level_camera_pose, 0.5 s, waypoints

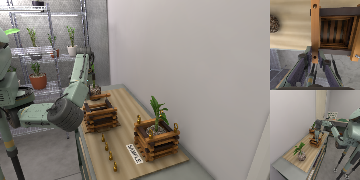R -255 468 954, -6 99 14, 39 15 -91, 18. Base. Camera 1454, 1 41 91, 100 -2 0
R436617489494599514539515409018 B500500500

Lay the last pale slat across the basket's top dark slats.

R436622489494599514539515409009
